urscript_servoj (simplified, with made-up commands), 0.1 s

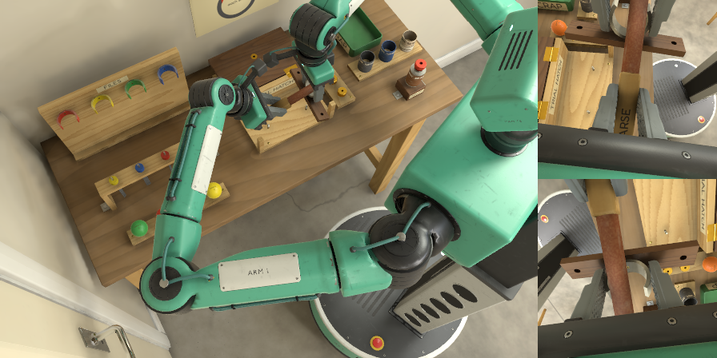R joints 100 18 -88 110 -75 93 -153, 444 11 272, -6 -4 -100, 91 -41 -4, 47. L joints 80 50 -77 113 123 -70 121, 475 97 262, -28 -66 -70, -90 43 -4, 21. Torso joints 660. Base. Camera 101 572 1261, 25 -30 -92, -76 -65 0
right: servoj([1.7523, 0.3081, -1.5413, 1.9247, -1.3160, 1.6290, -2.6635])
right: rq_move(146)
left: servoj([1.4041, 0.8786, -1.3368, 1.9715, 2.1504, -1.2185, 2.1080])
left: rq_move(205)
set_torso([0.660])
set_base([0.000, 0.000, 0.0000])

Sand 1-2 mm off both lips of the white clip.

right: servoj([1.7516, 0.3162, -1.5424, 1.9244, -1.3200, 1.6317, -2.6724])
right: rq_move(160)
left: servoj([1.4209, 0.8621, -1.3528, 1.9764, 2.1594, -1.2289, 2.0935])
left: rq_move(255)
set_torso([0.661])
set_base([0.000, 0.000, -0.0005])
